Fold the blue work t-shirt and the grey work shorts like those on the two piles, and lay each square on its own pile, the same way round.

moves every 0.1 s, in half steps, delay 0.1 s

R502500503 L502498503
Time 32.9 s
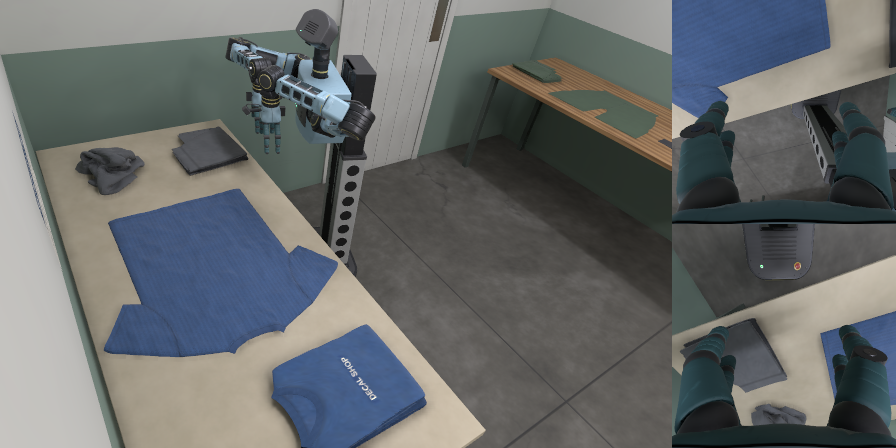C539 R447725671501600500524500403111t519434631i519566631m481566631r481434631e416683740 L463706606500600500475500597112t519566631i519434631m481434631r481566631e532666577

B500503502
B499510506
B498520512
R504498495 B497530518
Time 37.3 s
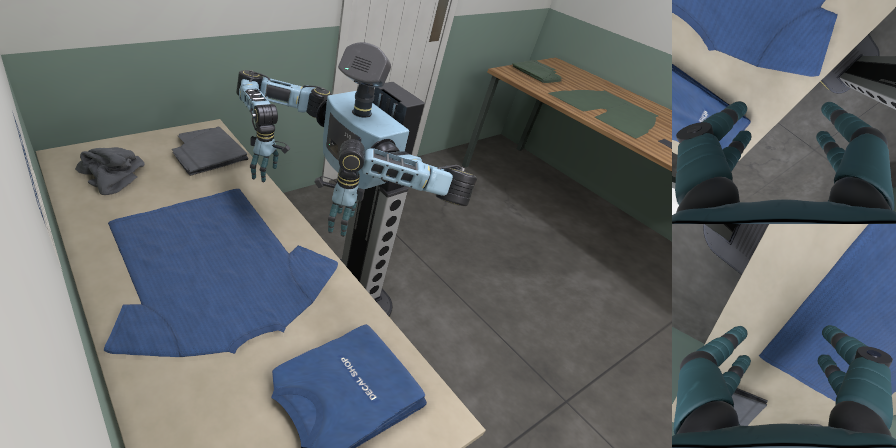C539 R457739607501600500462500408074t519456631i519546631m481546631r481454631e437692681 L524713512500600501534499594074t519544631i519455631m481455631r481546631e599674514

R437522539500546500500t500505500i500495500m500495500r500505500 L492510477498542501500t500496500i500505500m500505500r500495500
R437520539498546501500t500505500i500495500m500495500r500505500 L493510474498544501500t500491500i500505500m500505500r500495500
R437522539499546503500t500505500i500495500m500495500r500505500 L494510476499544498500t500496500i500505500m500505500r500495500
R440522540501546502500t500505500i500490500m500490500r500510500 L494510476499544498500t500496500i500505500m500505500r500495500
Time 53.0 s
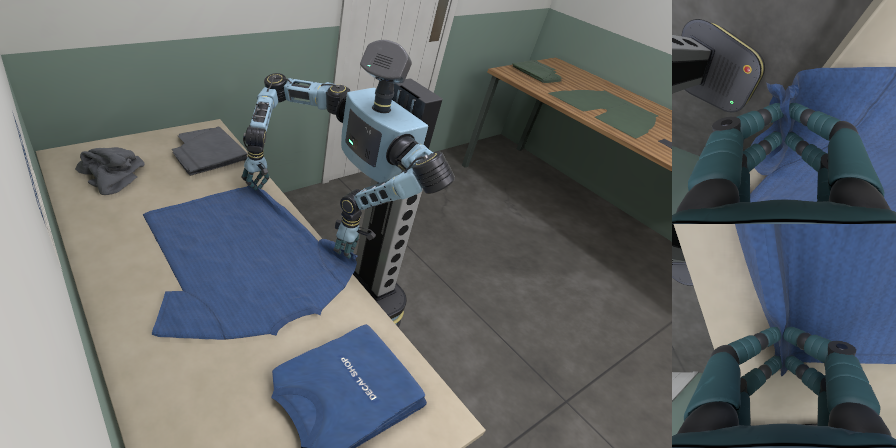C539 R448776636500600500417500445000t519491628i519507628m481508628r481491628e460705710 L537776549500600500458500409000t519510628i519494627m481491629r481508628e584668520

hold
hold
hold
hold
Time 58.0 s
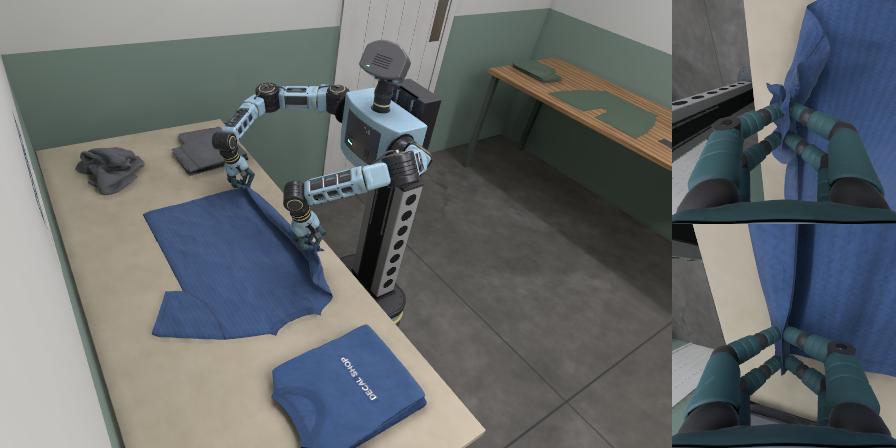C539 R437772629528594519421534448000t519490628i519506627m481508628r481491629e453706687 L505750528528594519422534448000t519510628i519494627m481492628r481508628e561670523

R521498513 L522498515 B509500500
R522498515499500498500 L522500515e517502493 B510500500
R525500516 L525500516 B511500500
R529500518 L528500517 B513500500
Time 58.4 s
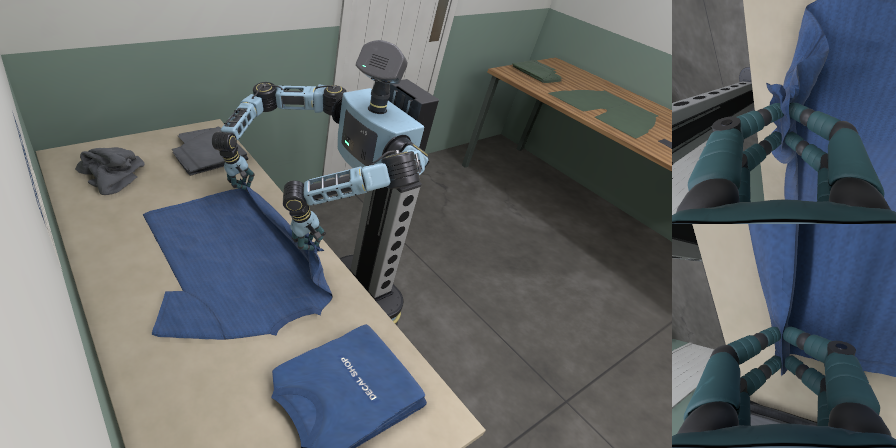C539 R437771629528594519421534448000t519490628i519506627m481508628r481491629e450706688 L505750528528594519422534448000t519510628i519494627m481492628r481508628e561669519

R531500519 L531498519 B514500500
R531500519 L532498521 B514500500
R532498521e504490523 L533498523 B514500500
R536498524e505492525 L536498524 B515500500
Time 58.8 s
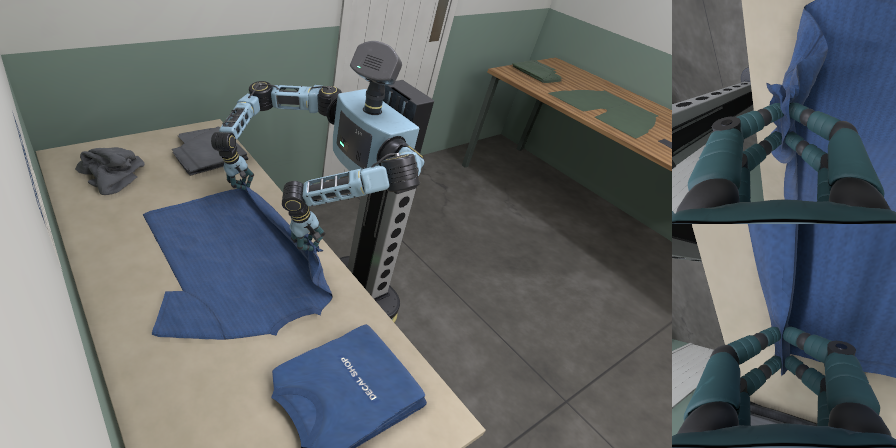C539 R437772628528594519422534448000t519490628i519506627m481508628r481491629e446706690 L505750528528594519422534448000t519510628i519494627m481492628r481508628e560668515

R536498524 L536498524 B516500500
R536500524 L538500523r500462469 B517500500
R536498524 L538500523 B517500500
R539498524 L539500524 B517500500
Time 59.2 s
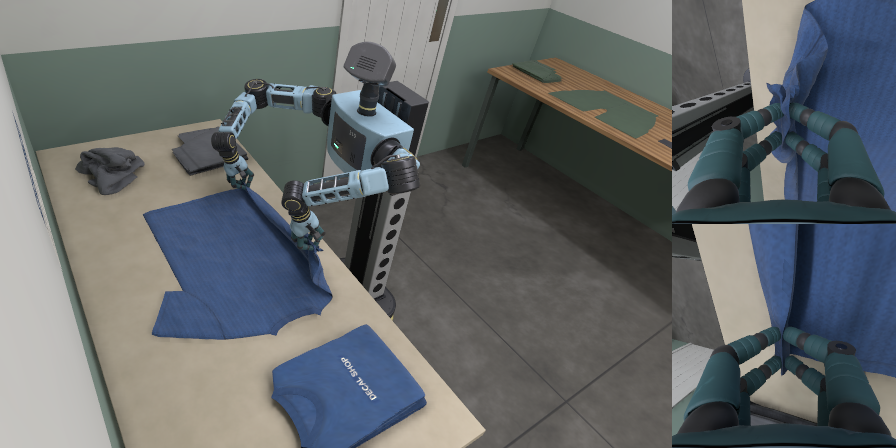C539 R436772628528594519421534448000t519490628i519506627m481508628r481491629e441705691 L505750528528594519421534448000t519510628i519494627m481492628r481509629e559668511

R540498526 L539498524 B517500500
R541498525 L540498526 B518500500
R540500526 L539498524 B517500500
R539500524 L539500524 B517500500
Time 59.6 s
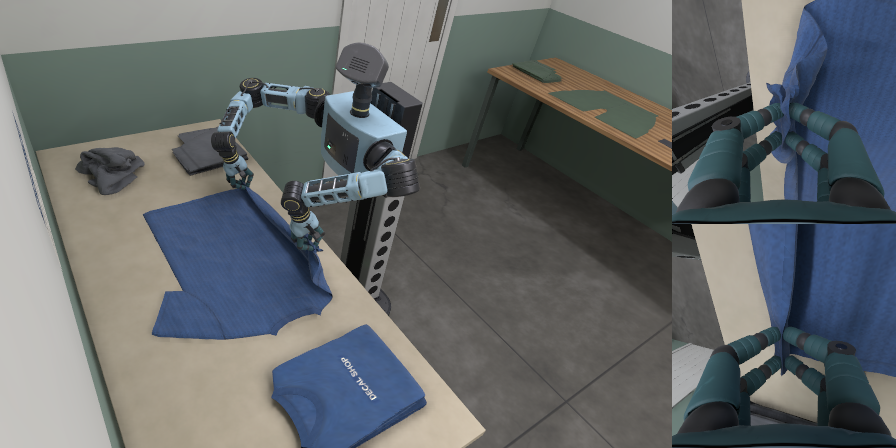C539 R436771628528594519421534448000t519490628i519506627m481508628r481491629e437705692 L505750528528594519421534448000t519510628i519494627m481492628r481509629e559667508

R539500524 L539498524 B517500500
R537498525 L539498524 B517500500
R536498524 L536498524 B516500500
R536498524 L536500524e528506496 B515500500
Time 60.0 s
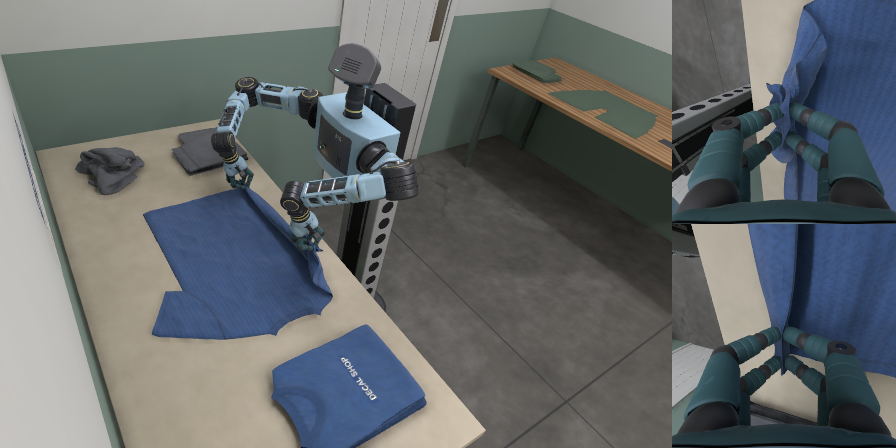C539 R436771628528594519422534448000t519490628i519506627m481508628r481491629e432705692 L504750528528594519421534448000t519510628i519494627m481492628r481509629e558667503

R535500522 L536500524e527510494 B515501500
R532500521 L535498522e523512496 B514501500
R531500519 L531500519 B513500500
R529498518 L529500518 B512500500
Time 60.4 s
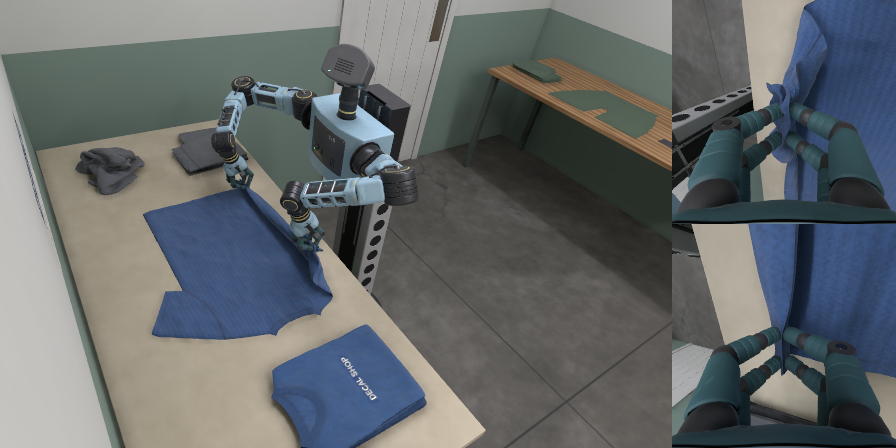C539 R436772628528594519422534448000t519490628i519506627m481508628r481491629e429705693 L505750528528594519422534448000t519510628i519494627m481492628r481509629e558669498

R527498519 L527498519 B511500500
R526500518 L525498516 B510500500
R524500514 L523498512 B509500500
R521500513 L520500512 B509500500
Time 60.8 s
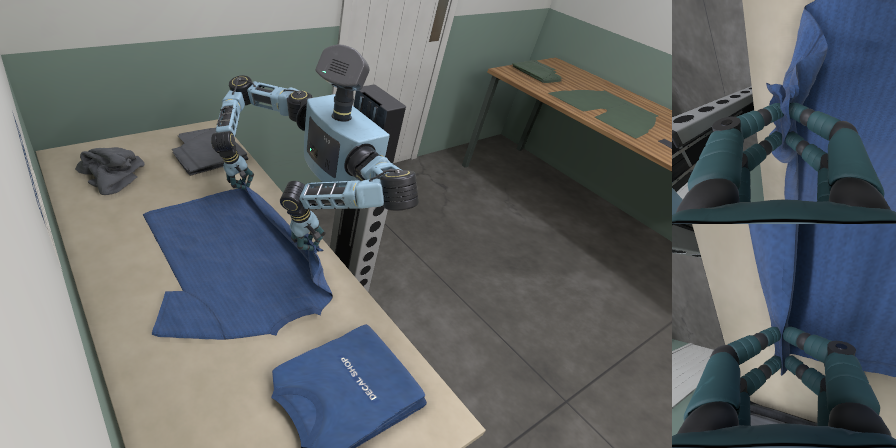C539 R437771629528594519422534448000t519490628i519506627m481508628r481491629e427705693 L505750528528594519422534448000t519510628i519494627m481492628r481509629e557670496

R517498511 L517500511 B507500500
R514498508 L515500510 B506500500
R511498508 L514498508 B504500500
R510500506 L510498506 B503500500
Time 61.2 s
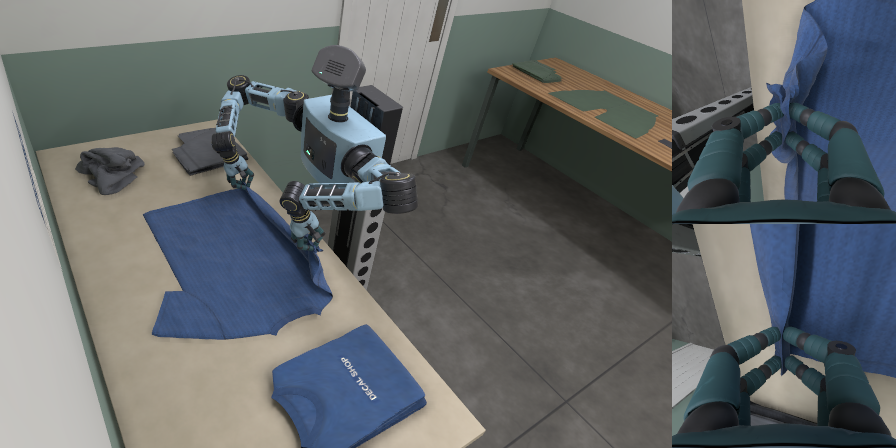C539 R437771629529594519422534448000t519490628i519506627m481508628r481491629e426705693 L505750528528594519422534448000t519510628i519494627m481492628r481509629e557670495

L506498503
hold
hold
R501498502
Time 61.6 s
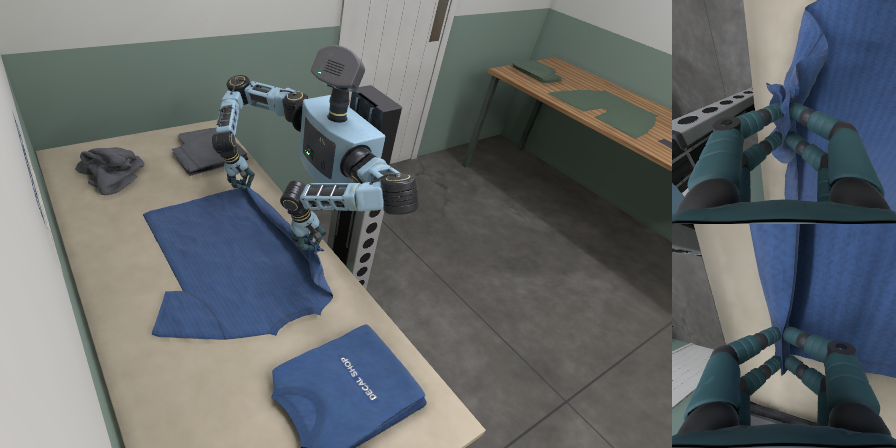C539 R437771629529594519422534448000t519490628i519506627m481508628r481491629e425705693 L505750528528594519422534448000t519510628i519494627m481492628r481509629e557671494

hold
hold
R503500501
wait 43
R497500499501500497500 L494500497500502500500
R494500497503500494500 L485502490503506501500
R490500494508500489500 L471506482504510500500
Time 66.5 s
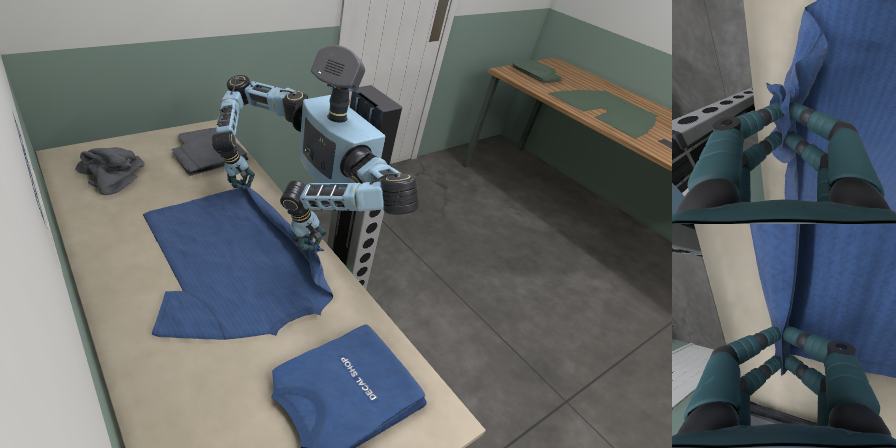C539 R437772629529594519422535448000t519490628i519506627m481508628r481491629e425705693 L505750528528594519421534449000t519510628i519494627m481492629r481508629e556670494

R486500492509500488500 L461510476507514501500
R484502493510500485500 L454514471507514501500
R483502491512500484500 L451516470505516502500
R486502492511500483500 L451520470505516502500
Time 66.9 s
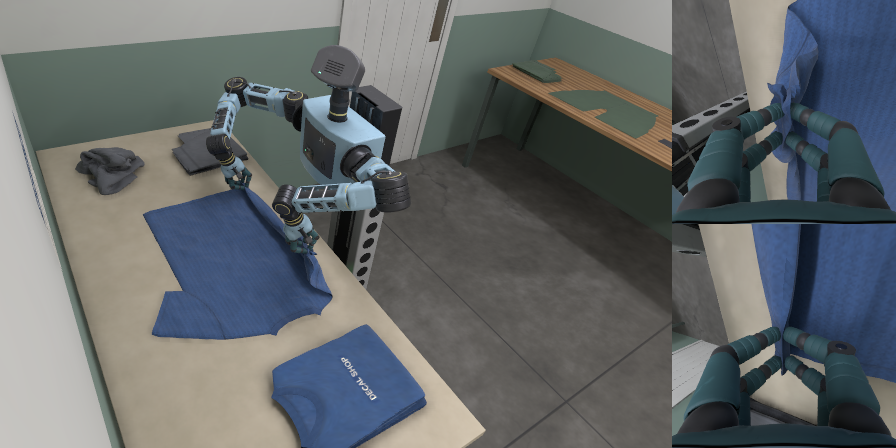C539 R435772628535591523424542450000t519490628i519506627m481507628r481491629e423706689 L499751524530593520418536455000t519510628i519494627m481492628r481508629e551669494

R486502492511500483500r500538469 L451522470505516502500
R487504493512500484500 L449528466508518502500
R489504492512500484500 L448532465508520502500
R489504492512500484500 L446538464508520502500
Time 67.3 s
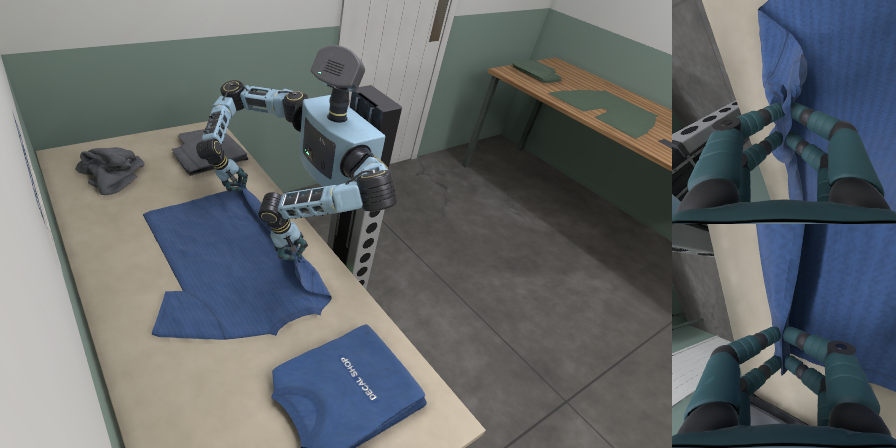C539 R432772626545584530430553453000t519490628i519506627m481507628r481491629e420708682 L490755518532592521414538465000t519510628i519494627m481492628r481509629e539670494

R489506492513500482500 L447544466508520502500
R490506494513500482500 L450546468509520504500
R490508494513500482500 L457546471509520504500
R493508495513500482500 L463544475509520504500
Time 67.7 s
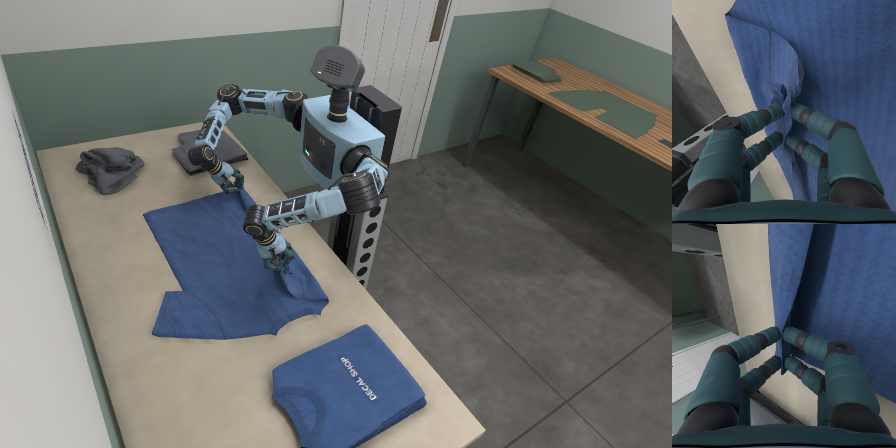C539 R431773625553577535436564458000t519490628i519506627m481507628r481491629e418710677 L481762513534591522411539477000t519510628i519494627m481492628r481509629e528675494

R493508495513500482500 L470544478506518503500
R493510495513500482500 L472542483506518503500
R493510495513500482500 L476538486506516503500e457522510
R495508496511500483500t500526484 L483532489506514503500e462508514
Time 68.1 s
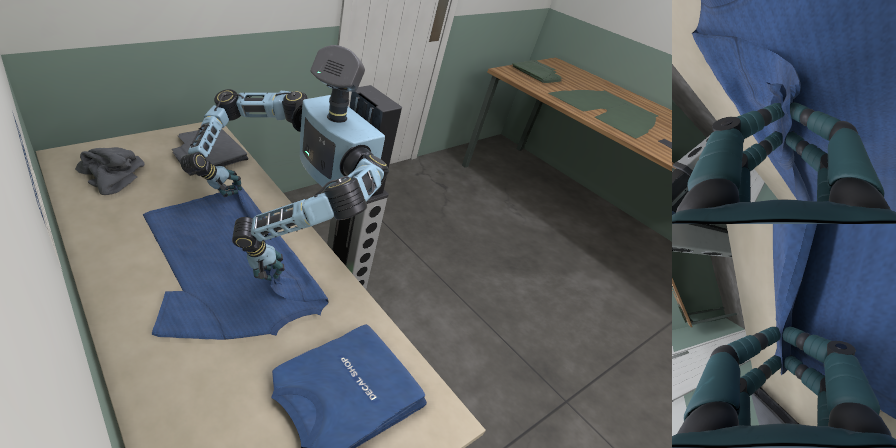C539 R429774624561568540443573463000t519490628i519506627m481507628r481491629e417713670 L476770509535591523408538488000t519510628i519494627m481492628r481509629e521680495

R498506497508500486500 L491524491505510504500e468502513
L495514496
R501502502 L499506498501504502500
hold
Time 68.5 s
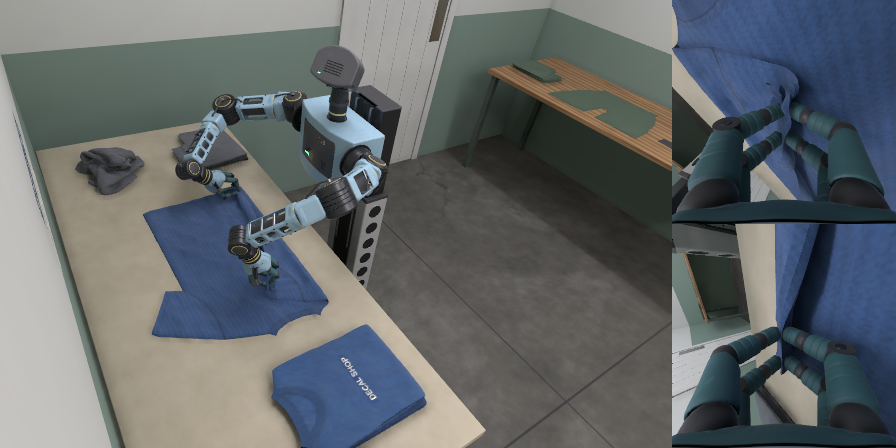C539 R429775623566562543449579466000t519490628i519506627m481507628r481491629e417714667 L474774508535591524407537495000t519510628i519494627m481492628r481509629e518680497

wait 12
Rt500525485i500466473m500465472r500537471 Li500534473m500536471r500463470
Rt500524486i500468475m500466474r500536473 Lt500477486i500533474m500535472r500464472
Rt500523486i500468476m500467475r500535474 Lt500477487i500532476m500534474r500465473
Rt500518491i500475484m500474483r500529482 Lt499482491i500526483m500528481r500471481
Rt500505498i500493497m500492496r500510495 Lt499496499i500507497m500509496r500490495
R500498500499500503500t500494502i500509503m500508502r500495501 L501498502497500504500t500506503i500491503m500492502r500506502
R500498500497500504500t500490503i500514504m500513503r500490502 L498500501495500507500t500510503i500486504m500487503r500511502
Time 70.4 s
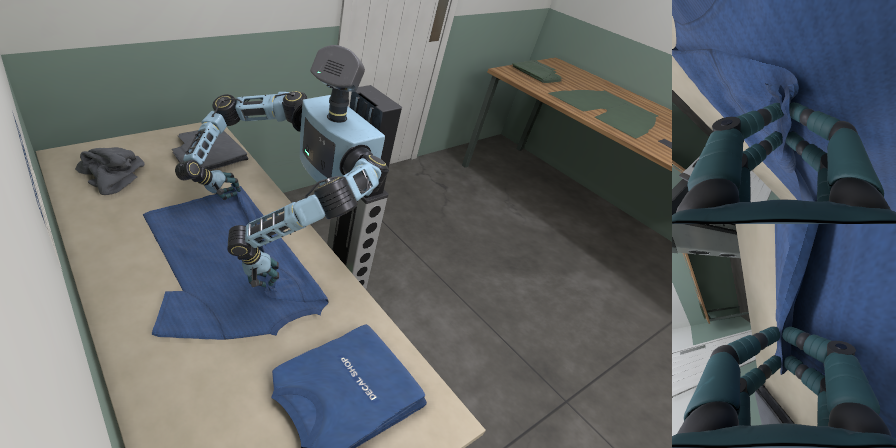C539 R429775624566562543448579466002t519489629i519507628m481508628r481490629e417714667 L474774508535591523407537495002t519511629i519493628m481492629r481509629e518680497

R499498498497500506500t500489503i500515504m500514503r500488503 L496502500492500511500t500512503i500483504m500485503r500514503
R496498497495500507500t500493501i500510502r500490502 L490504499492500514500t500507501i500490502m500491502r500509502
R495496496494500510500m500504500r500495500 L484504500492500514500t500505500i500494500m500494500r500506500
R492496493492500511500t500498500i500503500m500503500r500497500 L478504498490500515500t500503500i500496500m500496500r500504500
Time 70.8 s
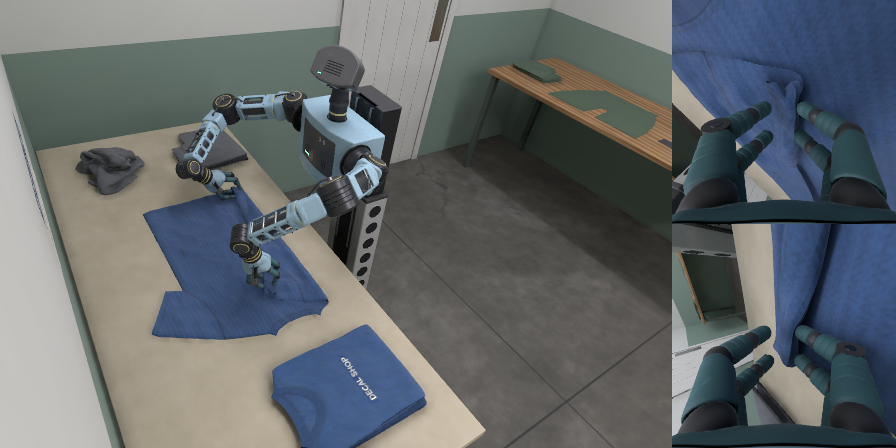C539 R428775623563565542445576464026t519479631i519521632m481521631r481479631e417713668 L472774507529594519405531494027t519522631i519478631m481479631r481521632e519678497

R489496492492500511500r500498500 L476504497490500515500t500504500i500496500m500496500r500504500
R487496493492500511500t500498500i500502499m500502500r500498500 L473504497491500517500t500503500m500496500r500504500
R486496492490500515500 L472502495489500517500
R484494488487500518500t500498500i500502500m500502500r500498500 L469500497488500520500t500502500i500498500e503496501
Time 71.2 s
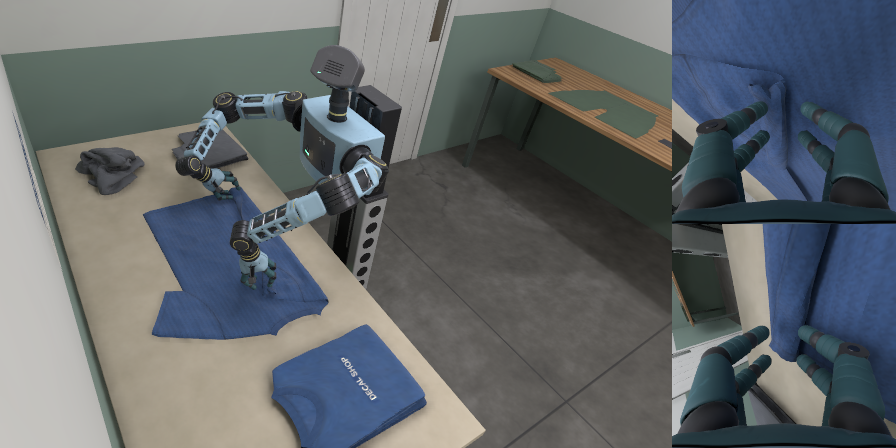C539 R426775622559570539441571462029t519477631i519523631m481523631r481477631e417712669 L468775507522596515403523493034t519525631i519475631m481475631r481525631e518677497

R478494485483500523500t500499500e499480510 L466498496485500522500e503496501
R473494481482500526500t500499500 L461496496485500522500i500498500m500499500r500502500
R468494479482500529500t500499500i500501500m500501500r500499500 L460494495485500522500t500501500m500499500
R467492477482500529500i500502500m500501500r500499500 L460494495485500522500t500501500i500498500m500498500
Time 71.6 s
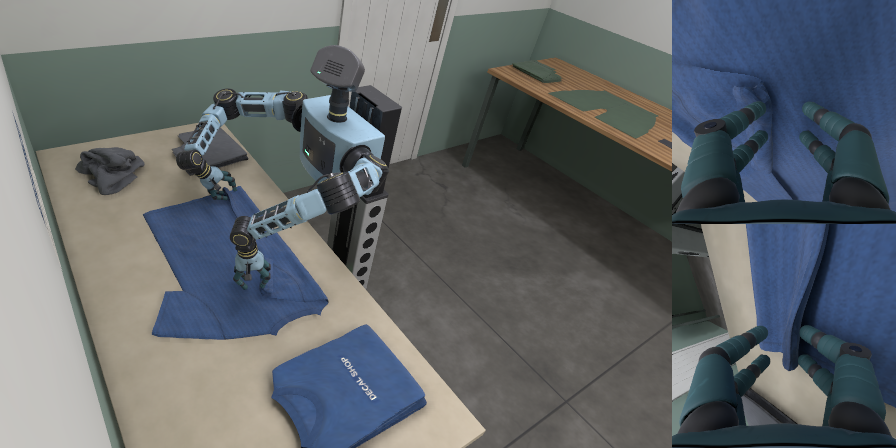C539 R421774618548582532432558455032t519475631i519524631m481524631r481476631e417709671 L461775505509599506401510491038t519527631i519473631m481473631r481527631e518676498

R464492476482500529500t500499500m500501500r500499500 L467494493485500522500e503496501
R464490476482500529500t500498500m500502500r500498500 L473492492487500521500m500499500e510496497
R467482477482500529500 L480482493488500520500e513496495
R467472477482500529500i500501500r500498500 L484470493491502517500
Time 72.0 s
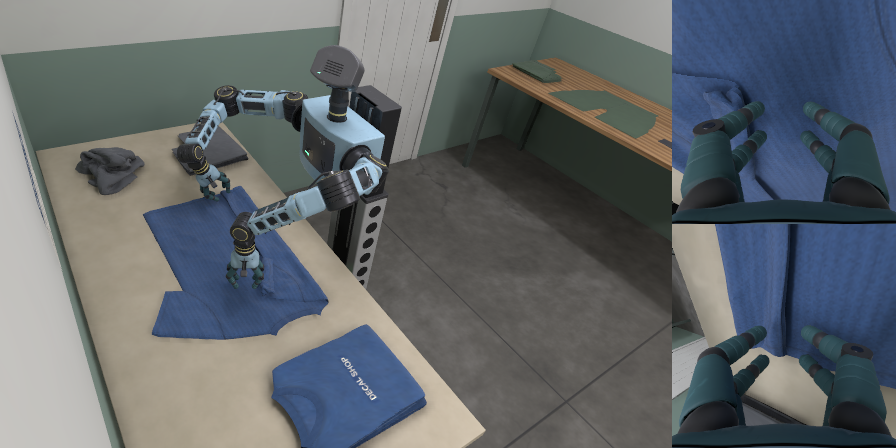C539 R415774615536590524425544451035t519474631i519526631m481526631r481474631e417707673 L456774504499600499400499491040t519528631i519472631m481472631r481528631e519675498

R467458477481500527500m500501500 L487454493492502514500
R467446477481500527500t500499500i500502500m500501500 L489438492492504511500
R467432477482500529500m500501500r500499500 L492424493492504511500e535478497
R468424479482500529500t500499500m500501500r500499500 L494414494492504511500e542482493
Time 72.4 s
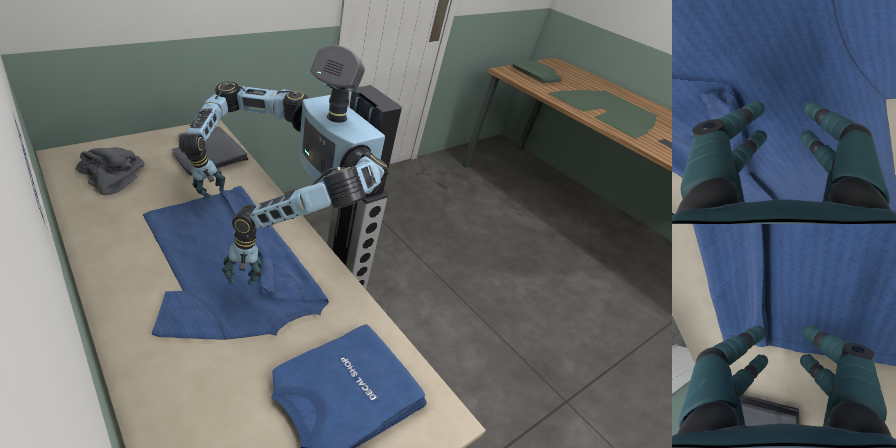C539 R409766610520597513419524447038t519473631i519527631m481527631r481473631e418703677 L453765502490599494401490493040t519528631i519472631m481472631r481528631e524671498

R471430482484500525500m500501500 L498418497493502508500e540486494
R478440485487500518500 L499430498495502507500
R485462490492500511500 L500454500
R493480495
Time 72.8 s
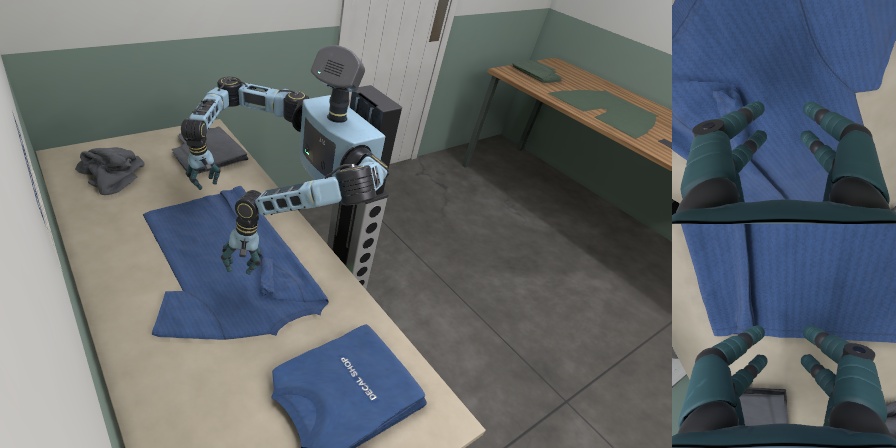C539 R404756607508600505417510445039t519472631i519528631m481528631r481472631e418700679 L452753502486599491401485495040t519528631i519472631m481472631r481528631e530668497

hold
hold
R503498501
hold
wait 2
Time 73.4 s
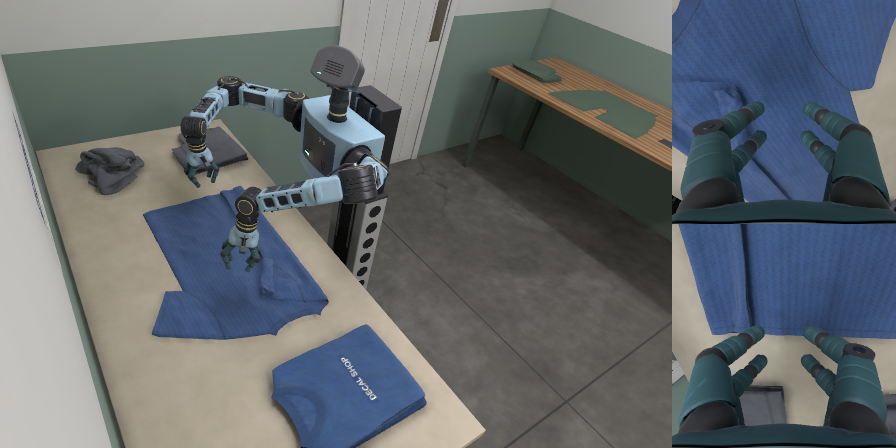C539 R404755607508600505417509445039t519472631i519528631m481528631r481472631e418700679 L452752502486599491401485495040t519528631i519472631m481472631r481528631e530668497

L505498497
L513494486497496499500
L524486469495492498500
L539478446490488499500e534484499
L556470428490484499500e551478501
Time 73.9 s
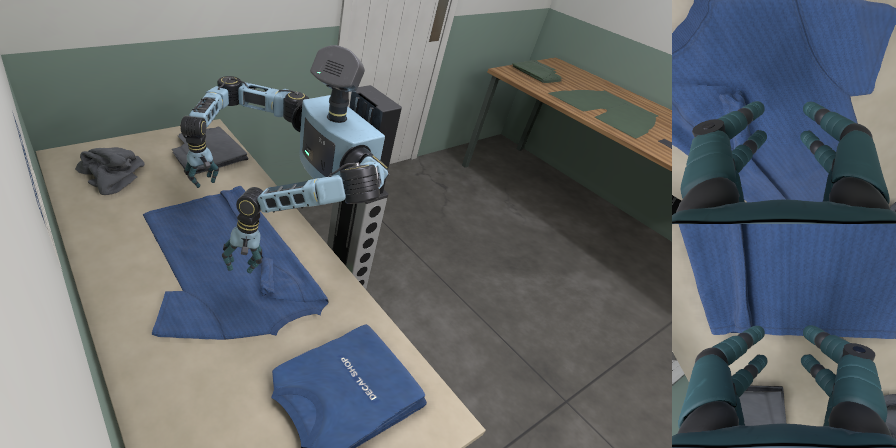C539 R404755607508600505417509445039t519472631i519528631m481528631r481472631e418700679 L455751498486598488401485492040t519528631i519472631m481472631r481528631e533667497

L576464414487480498500e565476503
L593460407489476497500e582478503
L610460405492472498500e594484505
L622466412495470498500e605494508
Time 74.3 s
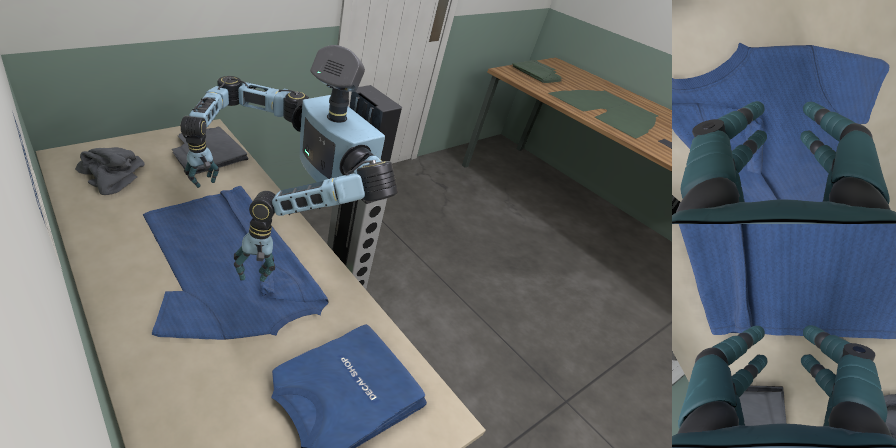C539 R404755607508600505417509445039t519472631i519528631m481528631r481472631e418699679 L468745483489598481403485480040t519528631i519472631m481472631r481528631e546663497

L631476423499468498500e611506510
L634488437503468498500e613522510
L632504454509466500500e609536511
L622522473512468500500e602552510
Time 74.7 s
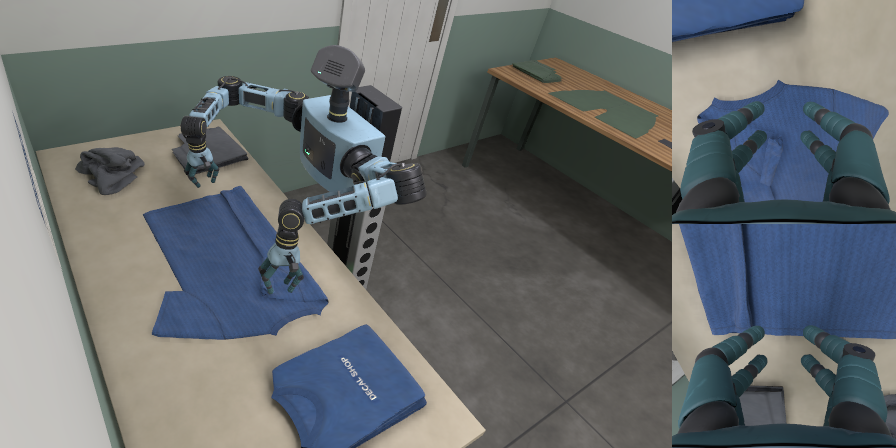C539 R404755607508600505417509445039t519472631i519528631m481528631r481472631e418700679 L489742471492598481408485463040t519528631i519472631m481472631r481528631e566666499

L605540496516472500500e591566507
L581554522521480500500e574580502
L552564544523488501500e555590497
L522568565526498502500e536598491
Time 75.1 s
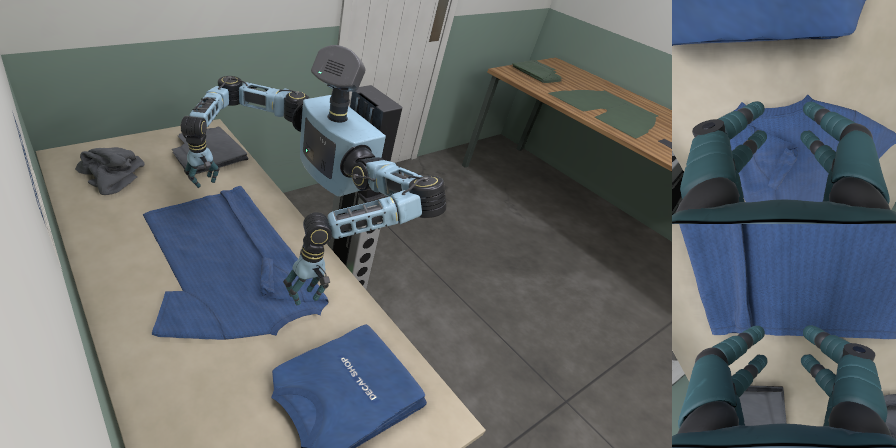C539 R404755607508600505417509445039t519472631i519528631m481528631r481472631e418699679 L504750472492599490414488450040t519528631i519472631m481472631r481528631e580678500

L495566583526508502500e516604484
L472558593523516501500e494604476
L456546598518524499500e475590475
L447536598512530498500e460580474
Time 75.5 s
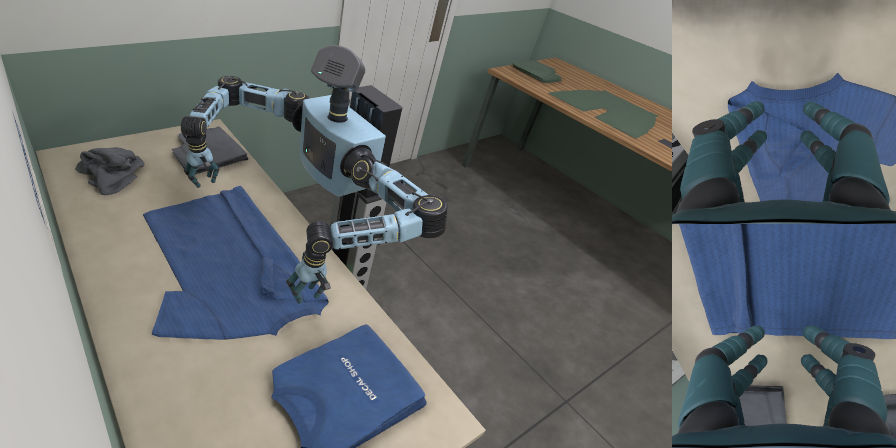C539 R404755607508600505417509445039t519472631i519528631m481528631r481472631e418699679 L503759484491600503412493453040t519528631i519472631m481472631r481528631e582690498

L445524595508534498500e450568471
L448514588503536498500e444556474
L455506580498536497500e438536475
L462500567493534495500e438510475
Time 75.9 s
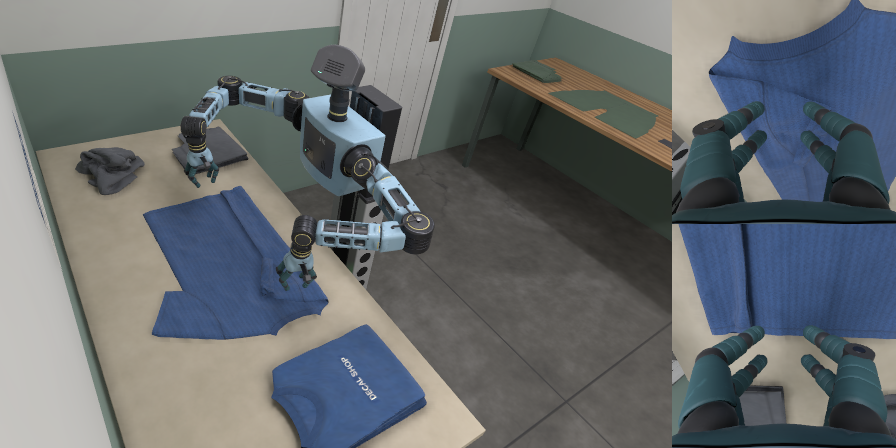C539 R404755607507600505417509445039t519472631i519528631m481528631r481472631e418699679 L493763501494599508404497472040t519528631i519472631m481472631r481528631e573703493

L469496556490530494500e440496478
L476494543490526494500e449492482
L483494532490522494500e454492487
L490496524491518496500e467494491
